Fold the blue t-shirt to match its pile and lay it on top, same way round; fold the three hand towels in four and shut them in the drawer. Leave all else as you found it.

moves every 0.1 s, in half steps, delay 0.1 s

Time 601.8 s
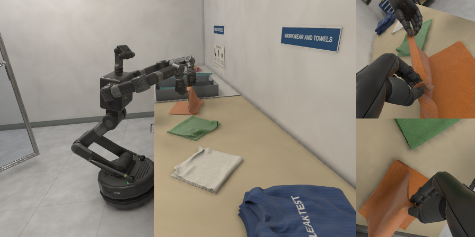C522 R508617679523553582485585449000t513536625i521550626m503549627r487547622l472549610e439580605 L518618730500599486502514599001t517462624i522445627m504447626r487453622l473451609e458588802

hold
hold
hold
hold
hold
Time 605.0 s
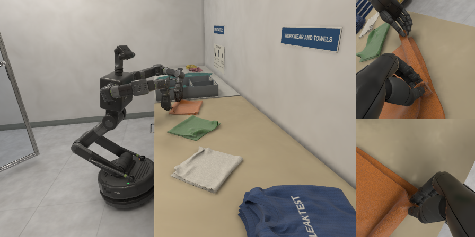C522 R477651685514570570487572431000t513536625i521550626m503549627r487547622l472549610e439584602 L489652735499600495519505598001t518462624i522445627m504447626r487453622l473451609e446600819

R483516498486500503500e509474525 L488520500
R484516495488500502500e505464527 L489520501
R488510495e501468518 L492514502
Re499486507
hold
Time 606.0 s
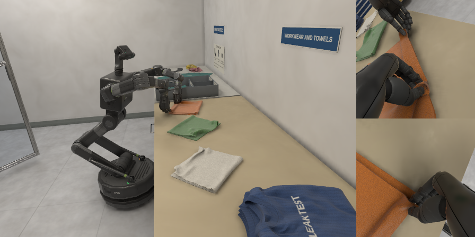C522 R474655685513576564486565425000t513536625i521551626m503551627r487549622l472552610e440578607 L487656736499600495519505598003t517462624i522444627m504444626r487449622l471447610e446601819

R497490495t502491499i500515500m501512500r500514500l500515500 L499500507t498523500i499480499m500480499r500475501l501477500
R496490497t502488500i500515500m501514499r501508499l501509499 L499500507t498525501i499483499m500485499r501484499l502485499
R496492497t501493500i500508500m500507499r501507500l501507499 L498498505t499515500i500490499m500489499r501491499l502492499
R496492493i500502500 L500498504t500504500m500495500r500494499l501494499
R496492484l500503500 L500496504t500498500i500498500
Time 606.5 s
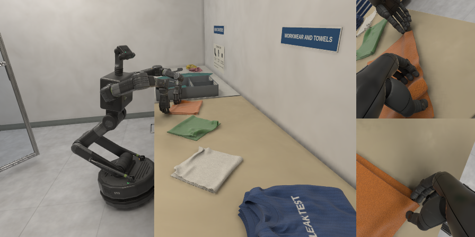C522 R474653684512576563486565425026t515526624i521568626m504567625r488566621l472568609e439577606 L488657738499600495519505598051t515487624i521422626m504422625r487423622l472421610e445601820

R496492480 L500498504l500498499
R495494478 L498498505
R493494479 L498498505
R494496481 L498496505
R494498481 L500496504
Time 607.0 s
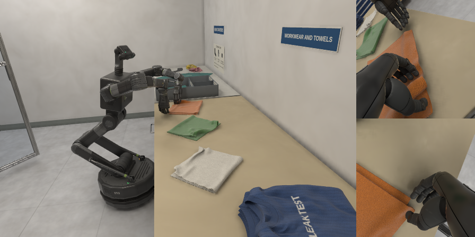C522 R473652679513576563486565425026t515526624i521567626m504567625r488567622l472569609e436577602 L488657739499600495519505598048t515485624i521421626m504421625r487421622l472419609e444602821

R494500481 L500498504
R494498481 L500498504
R496498480 L498498505
R496498480 L498498505
R494500481 L498498505
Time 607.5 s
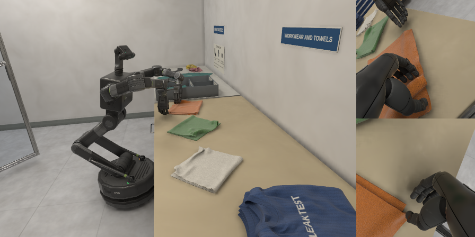C522 R472652674513576563486565425026t515526624i521567626m504567625r488567622l472569609e433578598 L488657741499600495518505598048t515485624i521421626m504421625r487421622l472419609e443602822

R495498487
hold
hold
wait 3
L499500498
hold
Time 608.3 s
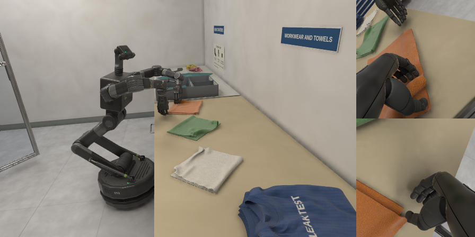C522 R471652673512576563486565425026t515526624i521567626m504567625r488567622l472569609e432578597 L488657741499600495519505598048t515485624i521421626m504421625r487421622l472419609e443602822

hold
hold
R496480493e491488496 L497472499
R494460485e482480492 L497448499
R494446481e475474488 L499432498
R492452482498498501500e481484490 L496442500
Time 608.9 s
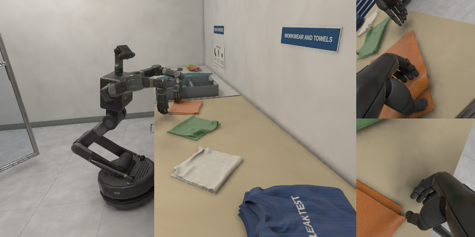C522 R471647671513576563486565425026t515526624i521567626m504567625r488567622l472569609e429575595 L488651741499600495519505598048t515485624i521421626m504421625r487421622l472419609e443599822

R494458489495488498500e488480500 L496450497500494500500
R493472499490476494500e498482508 L490466499500486500500
R490476508487468493500e505484513 L487472498500482500500
R489480508487466493500e506486515 L487476501500482500500
R490478508487468493500 L487474498500482500500
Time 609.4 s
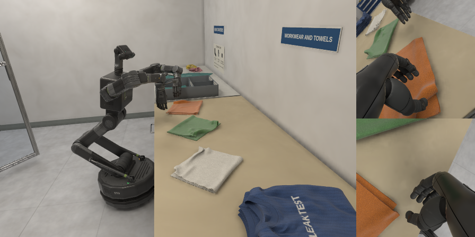C522 R469639670504580559501559419026t515526624i521567626m504567625r488567622l472569609e428571596 L487641741500600495509505599048t515485624i521421626m504421625r487421622l472419609e440596824

R489478506487468493500 L487474498500482500500
R489476506487468493500 L487472498500482500500
R489476506487466493500 L487472498500482500500
R490478508487466493500 L487474498500482500500
R490478508487468493500 L486474499500484500500
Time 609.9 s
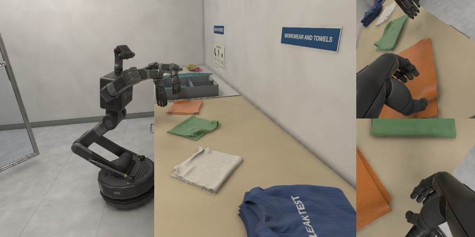C522 R467634672493587549528549417026t515526624i521567626m504567625r488567622l472569609e428567600 L484634741500600495493505600048t515485624i521421626m504421625r487421622l472419609e435594827

R489478506487468493500 L487474498500484500500
R489478506487468493500 L487472498500482500500
R488478507487468493500 L487472498500482500500
R488478507487468493500 L487474498500482500500
R488476507487466493500 L487474498500482500500
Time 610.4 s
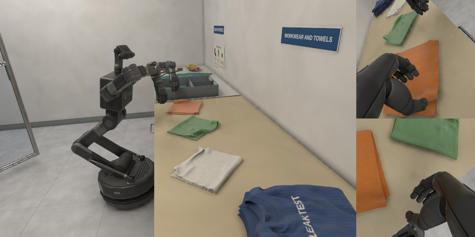C522 R464629673486592536553538424026t515526624i521567626m504567625r488567622l472569609e428563603 L481628741501600495478505597048t515485624i521421626m504421625r487421622l472419609e432593829

R489476508487466493500e493478513 L487474498500482500500
R489478508487468493500 L487474498500482500500
R488480507487468493500 L487474498500482500500
R488478507487468493500 L487472498502482499500e487484505
R488478507487468493500 L487472498502482499500
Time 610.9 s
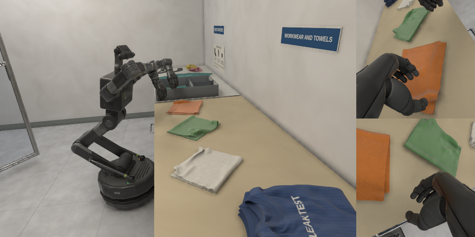C522 R461624675483596520575526440026t515526624i521567626m504567625r488567622l472569609e427559605 L479622741502600495463505593048t515485624i521421626m504421625r487421622l472419609e429590830

R488478507487468493500 L487472498500482500500
R488478507488470495500 L487476498500484500500
R490486503494480497500 L490484499500490500500
hold
hold
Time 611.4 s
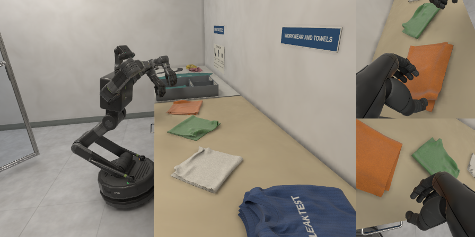C522 R459620676484598508588517457026t515526624i521567626m504567625r488567622l472569609e426557606 L476617741503600496451505587048t515485624i521421626m504421625r487421622l472419609e428589830

R499498498500500500500
hold
R497498499 B498499501
B492498503
B483495506
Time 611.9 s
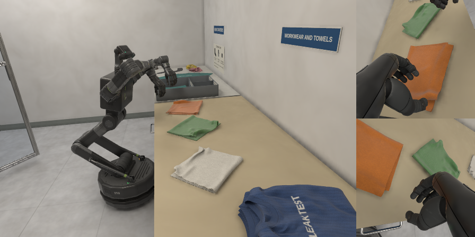C522 R459620676484598508589518457026t515526624i521567626m504567625r488567622l472569609e425557606 L476617741502600495451505587048t515485624i521421626m504421625r487421622l472419609e426589830

B473493510
B464490513
B456487516
B448484519
B442483521
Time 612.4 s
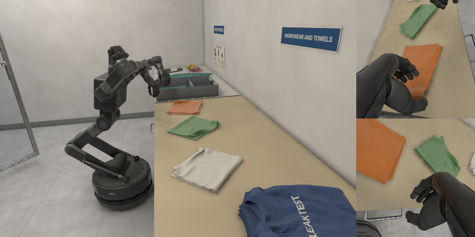C522 R443619677484598507590517461026t515526624i521567626m504567625r488567622l472569609e410557606 L457617743503600496448505585048t515485624i521421626m504421625r487421622l472419609e401589830

B437481523
B434480524
B431479526
B430479526
B429479526
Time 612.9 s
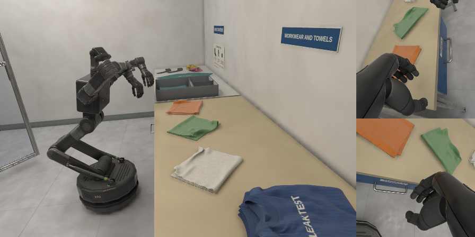C522 R411620678483598506593517469026t515526624i521567626m504567625r488567622l472569609e384557604 L419617745503600496441505580048t515485624i521421626m504421625r487421622l472419609e355589827

B431479525
B433480525
B437481524
B441483522
B448485519
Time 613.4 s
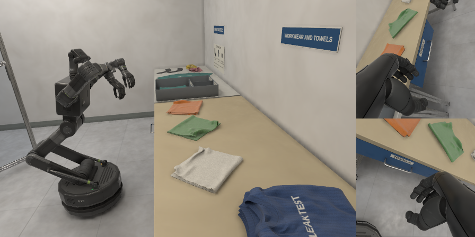C522 R378620676483598504596517477026t515526624i521567626m504567625r488567622l472569609e358557601 L380617743504600496434505575048t515485624i521421626m504421625r487421622l472419609e310589819

B456487516
B464489513
B472492510
B481494507
B490497504
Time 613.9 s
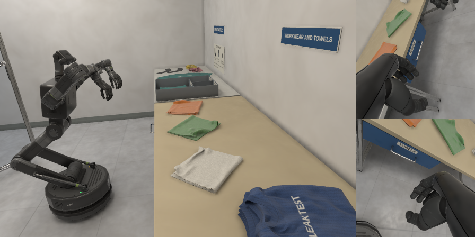C522 R359619673483598503597517482026t515526624i521567626m504567625r488567622l472569609e345557598 L358617741504600496430505571048t515485624i521421626m504421625r487421622l472419609e287589814

hold
hold
hold
hold
hold
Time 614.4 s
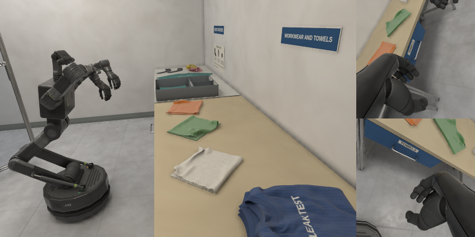C522 R358620674483598503597518482026t515526624i521567626m504567625r488567622l472569609e344557598 L357617741503600496430505571048t515485624i521421626m504421625r487421622l472419609e286589814

R521520497500496488500t500499500i500501500m500501500r500501500l500502500 L496496493498496496500t500501500i500499500m500499500r500499500l500499500
R549546498500494475500t500493500i500507500m500507500r500507500l500507500 L499498489493492492500t500506500i500494500m500494500r500494500l501496500
R564562497499492469500t499492500i500508499m500508500r500508500l500508500 L500498488492490490500
R565560498499490469500 L500498488492492490500
R564558497499490469500t500497500i500503500 L499498489494492489500l500498500
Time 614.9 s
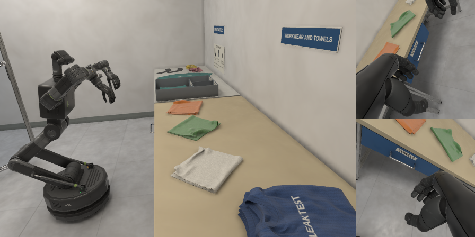C522 R368629673498600502599502486039t515520624i521574625m504574625r488574622l472576609e348562599 L357617739509599493427511567058t515490624i521416626m504416625r487415622l473415609e284590814

R563558498499492469500e524530514 L498498488494490489500l499498500
R563560498499492469500e525532516 L498498488492490490500
R564560497501492468500 L499498487492490490500
R566562496501490468500 L499498487492492490500
R564560497501490468500 L499498487492492490500
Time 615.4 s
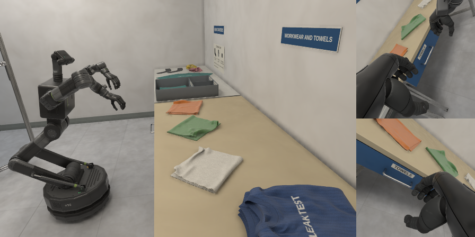C522 R386644673525597502597476494042t515518624i521576625m504575625r488576622l472577609e355572602 L358617736518598488423522560060t515491624i521415626m504415625r487415622l472413609e281592815

R564562497499492469500e527554520 L499498489492490490500e493506499
R565562498499492469500e527570512 L499498489492490490500e491504500
R564560499499490469500e526598493 L500498488494492489500
R566562496501492468500e521614484 L499498487493492488500
R565564494501492468500e512612484 L499498487492490490500
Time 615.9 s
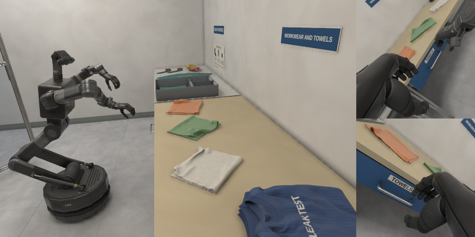C522 R404659674549587504587451503042t515518624i521576625m504575625r488576622l472577609e361592602 L359617734528595484421532552060t515491624i521415626m504415625r487415622l472413609e279593816

R566562496501492468500e505608488 L498498488492490490500
R564562497501490468500e500600496 L498498488492490490500
R561558494500492470500e496590502 L498498488492492490500
R539538497500494479500e495558503
R514514497
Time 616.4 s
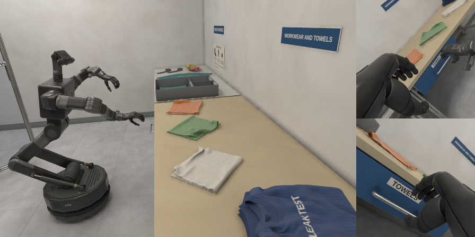C522 R421674673569572508572431508042t515518624i521576625m504575625r488576622l472577609e361614602 L359617731537591480420542543060t515491624i521415626m504415625r487415622l472413609e278594816

hold
hold
hold
hold
hold
R501498497 L498498496
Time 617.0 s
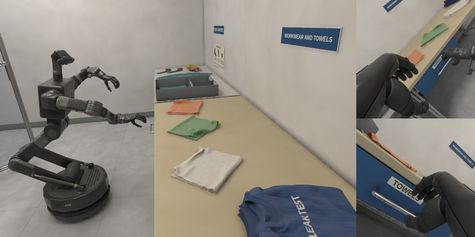C522 R421675673570571509570429508042t515518624i521576625m504575625r488576622l472577609e361615602 L359617731537591480420542543060t515491624i521415626m504415625r487415622l472413609e278594816

hold
hold
hold
R511508503499500498500t500506500i500495500m500496500r500495500l500495500
R523518505500500496500
R530526509502500495500i500495500m500496500r500495500l500495500
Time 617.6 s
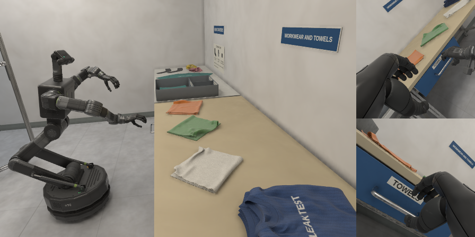C522 R423676673571570509570429509037t515521624i521573625m504573625r488573622l472575609e361616603 L359617731537591480420542543060t515491624i521415626m504415625r487415622l472413609e278594816

R530526509502500495500t500504500i500495500m500496500r500495500l500496500
R530524509502500495500m500496500
R526522506500500496500i500498500m500499500r500498500e503518526
R515512503t500508498i500496499m500498500
R505504502t500502500i500498500m500500501
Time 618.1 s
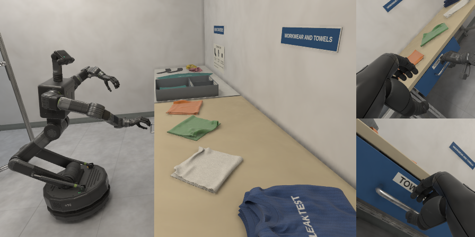C522 R431683676573567509567426508027t515526624i521567625m504569625r488567622l472570609e362622609 L359617731537591480420542543060t515491624i521415626m504415625r487415622l472413609e278594816

Rt500506499i500496499m500498500
Rt500497501i500502500m500499500
L499498498
hold
R501500497
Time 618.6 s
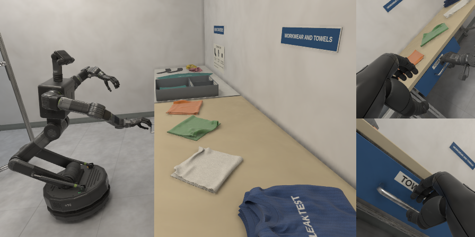C522 R432683676574567509567426508024t515528624i521567625m504567625r488567622l472570609e362622609 L359617731537591480420542543060t515491624i521415626m504415625r487415622l472413609e278594816

R508506498t500499500
R519516501
R526522502
R524520503
R513512499
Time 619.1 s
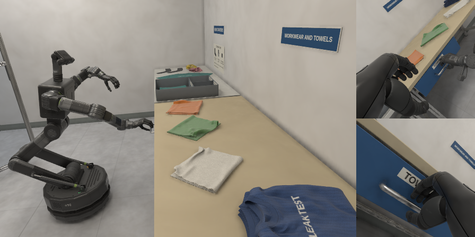C522 R436688677573567509567426508025t515527624i521567625m504567625r488567622l472570609e361625612 L359617731537591480420542543060t515491624i521415626m504415625r487415622l472413609e278594816

hold
hold
R499496498
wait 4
R498496501
hold
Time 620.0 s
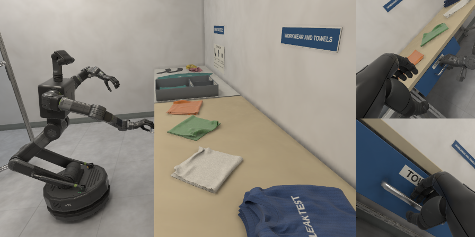C522 R437688677574567509567426508025t515527624i521567625m504567625r488567622l472570609e361626613 L359617731537591480420542543060t515491624i521415626m504415625r487415622l472413609e278594816

hold
hold
Rt500505500i500496500m500495500r500495500l500495500
hold
Rm500495500r500495500l501495500
Rt500504500i500496500m500495500r500495500l501494500
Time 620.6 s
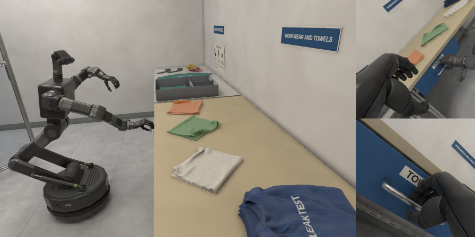C522 R437688677574567509567426508017t515531624i521564625m504563625r488563622l472565609e361626613 L359617731537591480420542543060t515491624i521415626m504415625r487415622l472413609e278594816

Rt500504500m500495500r500495500l500495500
Rt500504500i500496500m500495500r500495500l500495500
Rt500504500i500496500m500495500r500495500l500495500
Rt500504500i500496500m500495500r500495500l500495500
Rt500505500i500496500m500495500r500495500l500495500
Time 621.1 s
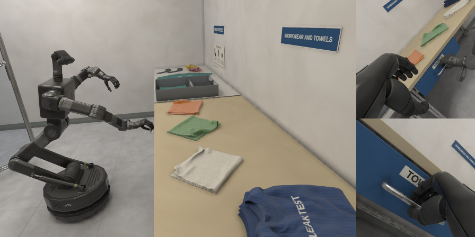C522 R437688677573567509567426508006t515536625i521558625m504555626r488556622l472557609e361626613 L359617731537591480420542543060t515491624i521415626m504415625r487415622l472413609e278594816

Rt500499500i500496500m500496500r500499500
Ri500496500l501500500
R498498496502500499500i500495500r500500499
Rt500510497i499498499m500498499r500498499l500498499
Rt502524492i499492496m500494497r500497499l500498499
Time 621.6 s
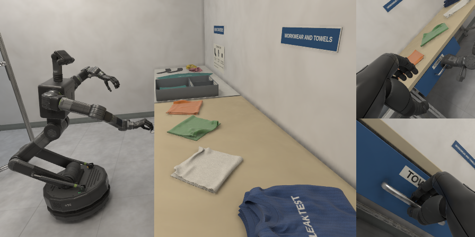C522 R437688677574567509566426508002t515535625i522553626m504551626r487554622l473555610e361626612 L359617731537591480420542543060t515491624i521415626m504415625r487415622l472413609e278594816

Rt504534485i498485492m501491495r501495498
Rt504534483i499484492m501491495r501494497l501497499
Ri500484492m501491495
Ri502484492
hold
